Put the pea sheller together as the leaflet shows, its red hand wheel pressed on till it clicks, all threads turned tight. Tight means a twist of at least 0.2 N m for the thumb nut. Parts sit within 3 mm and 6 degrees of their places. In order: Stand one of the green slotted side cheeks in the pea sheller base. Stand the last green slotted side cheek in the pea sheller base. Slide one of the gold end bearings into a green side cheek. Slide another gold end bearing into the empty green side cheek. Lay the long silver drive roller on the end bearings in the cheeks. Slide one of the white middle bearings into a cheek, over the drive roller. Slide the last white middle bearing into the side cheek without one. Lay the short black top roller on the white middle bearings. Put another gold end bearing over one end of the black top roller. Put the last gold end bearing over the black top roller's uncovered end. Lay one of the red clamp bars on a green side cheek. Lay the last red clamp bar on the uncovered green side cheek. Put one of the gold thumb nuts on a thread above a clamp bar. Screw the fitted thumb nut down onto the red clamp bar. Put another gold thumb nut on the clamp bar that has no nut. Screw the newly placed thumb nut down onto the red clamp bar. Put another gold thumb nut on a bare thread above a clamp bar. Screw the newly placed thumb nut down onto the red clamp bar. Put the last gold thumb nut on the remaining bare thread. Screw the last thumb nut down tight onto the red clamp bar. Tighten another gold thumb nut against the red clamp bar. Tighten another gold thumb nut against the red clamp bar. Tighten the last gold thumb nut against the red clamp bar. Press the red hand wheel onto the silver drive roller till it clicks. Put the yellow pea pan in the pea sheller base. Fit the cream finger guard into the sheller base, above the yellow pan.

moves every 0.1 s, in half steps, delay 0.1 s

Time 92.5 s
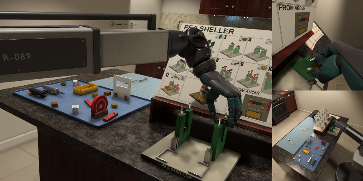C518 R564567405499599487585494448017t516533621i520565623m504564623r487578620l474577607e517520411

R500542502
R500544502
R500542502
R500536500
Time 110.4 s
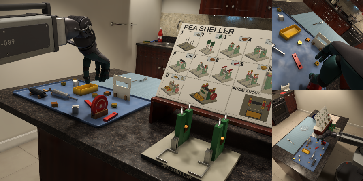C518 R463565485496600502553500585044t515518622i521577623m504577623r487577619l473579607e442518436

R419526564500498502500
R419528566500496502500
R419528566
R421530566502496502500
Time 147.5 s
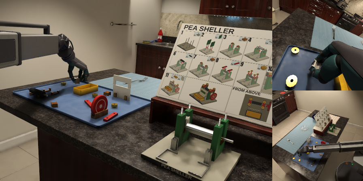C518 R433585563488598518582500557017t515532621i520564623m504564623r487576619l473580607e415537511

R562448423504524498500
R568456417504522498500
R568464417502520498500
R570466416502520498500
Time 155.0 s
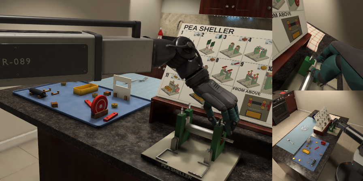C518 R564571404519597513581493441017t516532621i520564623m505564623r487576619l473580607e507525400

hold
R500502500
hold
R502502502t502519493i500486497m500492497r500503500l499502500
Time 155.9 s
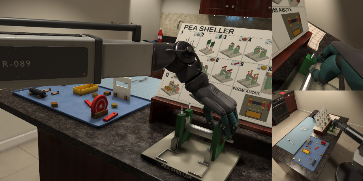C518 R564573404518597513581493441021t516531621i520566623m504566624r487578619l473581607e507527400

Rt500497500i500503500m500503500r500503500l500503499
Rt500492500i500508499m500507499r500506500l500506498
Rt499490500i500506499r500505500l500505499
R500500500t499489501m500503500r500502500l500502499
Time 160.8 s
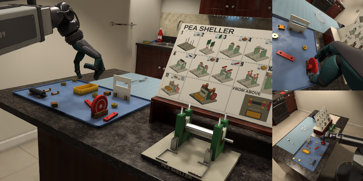C518 R459560475494600494594508533044t515518622i524577623m506577623r491532578l482532570e431511441

R411524563502478500500
R410526561502478500500
R410528561504478500500
R412526561504476500500
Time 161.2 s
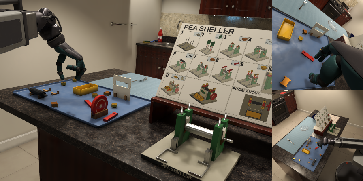C518 R439565488496600493588506547044t515518622i524577623m506577623r491532578l482532570e416515449

R414528561504476502500
R414528561506476502500
R412530561506476500500
R412532559506474500500
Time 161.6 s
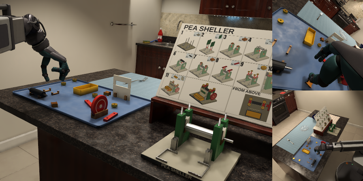C518 R421571501498600496579504562044t515518622i524577623m506577623r491532578l482532570e403520457

R414534559506474500500
R422536554506472502500
R441530541506474502500
R464524527504478500500
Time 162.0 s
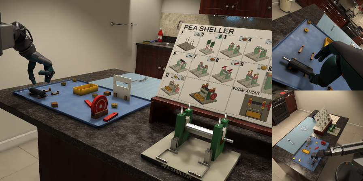C518 R403578513499600499565501576044t515518622i524577623m506577623r491532578l482532570e390527464

R485514513502486500500
hold
hold
hold
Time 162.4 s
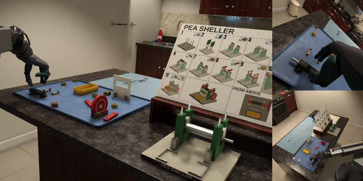C518 R399581515500600500559500581044t515518622i524577623m506577623r491532578l482532570e388530465

hold
hold
R504498500
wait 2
R504500500
hold
R504502500
R502514498
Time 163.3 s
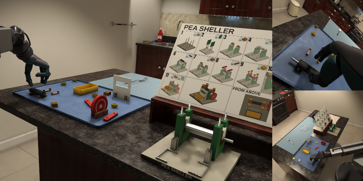C518 R400581515500600500559500581044t515518622i524577623m506577623r491532578l482532570e388530465

R502528498500500502500
R502536500
R502536500500498502500
R502532500
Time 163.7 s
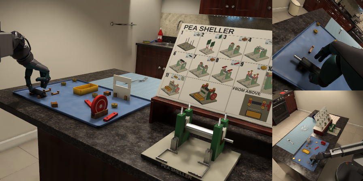C518 R400587515499600500559501581044t515518622i524577623m506577623r491532578l482532570e388534465

R502526498
R502514500
R502506500
hold
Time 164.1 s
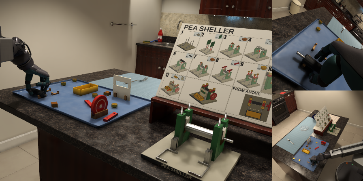C518 R399591515499600500558501581044t515518622i524577623m506577623r491532578l482532570e389538465

hold
Rt500502500i500498500m500499500
Rt500505500i500494500m500496500
hold
Rt500504500i500494500m500496500
Rt500504500i500494500m500496500
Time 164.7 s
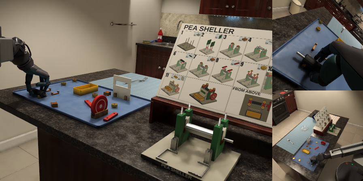C518 R399591515499600500558501581036t515522622i524572623m506574623r491532578l482532570e389539465

Rt500504500i500494500m500496500
Rt500504500i500494500m500496500
Rt500504500i500495500m500496501
Rt500504500i500499500m500496501
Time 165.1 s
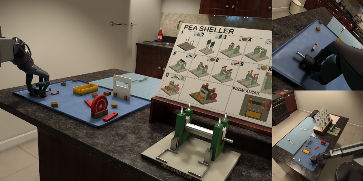C518 R399591515499600500558501581027t515526622i524566623m506569623r491532578l482532570e389539465

Rt500505500m500495500
Rt499500500m500494500
Rt500507498i499493499m500496498l501500500
Rt502518493i498487497m500491495r500499496l501500497
Rt503529488i498482496m499486493l502499496
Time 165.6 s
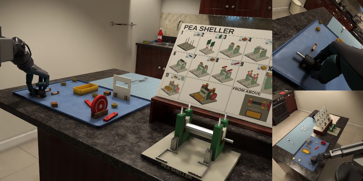C518 R399591515499600500558501581022t515528622i524565623m506565624r491532578l482532570e389539465

Rt503530486i498482495m499485493r500499496
Rt503529487m499485494r500499496l502500496
Ri497482495r500499496l502500496
Rr500499496l501499496
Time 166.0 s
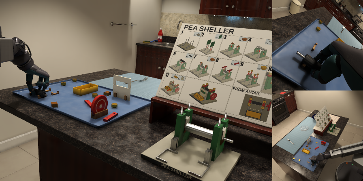C518 R399591515499600500558501581020t515530622i524565623m506565623r491530573l483531565e389539465

Rr500499496l501499496
Rr500499496l501499501
hold
hold
hold
hold
Rl501500502
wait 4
R508480495
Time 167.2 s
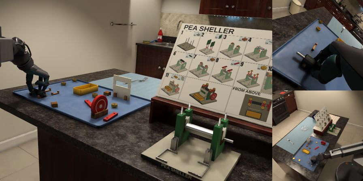C518 R399591515499600500558501581020t515530622i524565623m506565623r492529570l484529562e389539465

R517460491498500500500
R544452473494500500500
R571454456492502503500
R590460445492502503500
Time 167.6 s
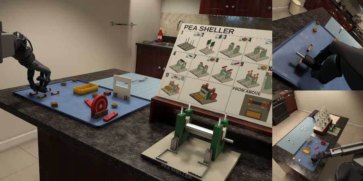C518 R403585512499600498558502581020t515530622i524565623m506565623r492529570l484529562e392533463

R592464441490500503500
R592466441490500503500
R594466441492500503500
R594468443494500502500
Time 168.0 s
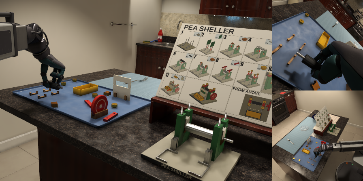C518 R421577500496600492559509581020t515530622i524565623m506565623r492529570l484529562e408525454

R594470441494502502500
R594472441494502502500
R596472438494500504500
R596472438496500504500
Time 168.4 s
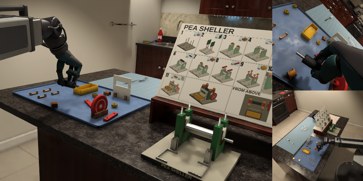C518 R440571488494599488559513580020t515530622i524565623m506565623r492529570l484529562e424520445

R596472440496502504500
R594474441
R594474441498500502500
R594476439500500504500
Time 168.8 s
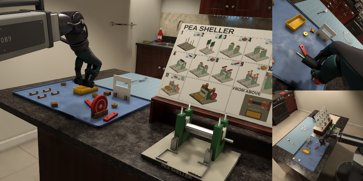C518 R460565475490599486559517579020t515530622i524565623m506565623r492529570l484529562e440514435

R596476438
R595476436502502502500
R595478436502502502500
R595480436502502502500
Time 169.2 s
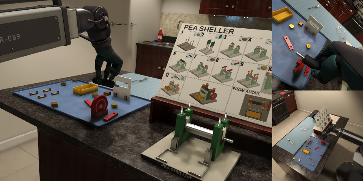C518 R479560462488598487558517579020t515530622i524565623m506565623r492529570l484529562e457510424

R595480436502502502500
R595480436504500500500
R596482438504500500500
R596484438504502498500
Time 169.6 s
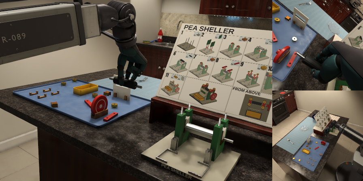C518 R498556449486599490558516580020t515530622i524565623m506565623r492529570l484529562e474507413

R595486436506502498500
R595488434506500496500
R593490437506500496500
R593494437506502494500
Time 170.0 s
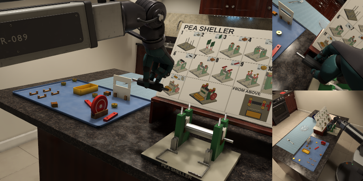C518 R518553436487599495559512580020t515530622i524565623m506565623r492529570l484529562e490505402

R593498437506502494500
R595504436505500492500
R594512439505500492500
R586528441505502492500
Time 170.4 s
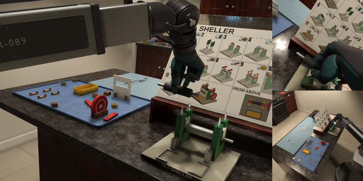C518 R537553423491600499560506580020t515530622i524565623m506565623r492529570l484529562e505506390

R574544448503502492500
R546550468
R519546488
R504528498500500498500
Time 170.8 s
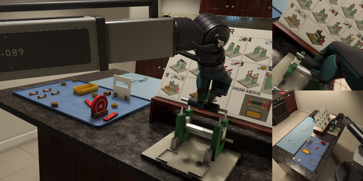C518 R552560412496600502560501580020t515530622i524565623m506565623r492529570l484529562e517513381

hold
R500500502
hold
hold
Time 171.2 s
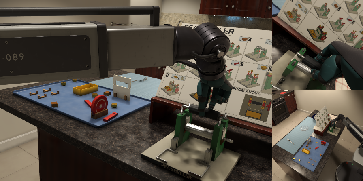C518 R553564412497600502560500580020t515530622i524565623m506565623r492529570l484529562e517516380

hold
R498500502
hold
hold
hold
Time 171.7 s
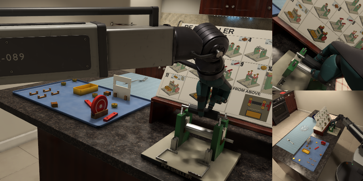C518 R553564412497600502560500580020t515530622i524565623m506565623r492529570l484529562e516517380

R500506502502502504500
R500514502502502506500
R502518502503502508500
R502518502504502506500
R502516500502500504500
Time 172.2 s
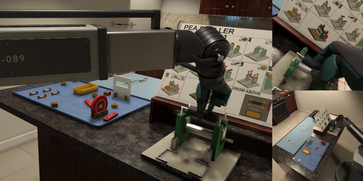C518 R552566413493600504561501579020t515530622i524565623m506565623r492529570l484529562e518518380

R500514500
R502510500500500500500
R504504498500500498500
R504504498496500494500
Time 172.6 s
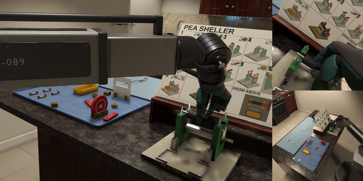C518 R552569413492600505561501579020t515530622i524565623m506565623r492529570l484529562e518521380

R500506500491500489500
R498508502
R498508502
R500508502
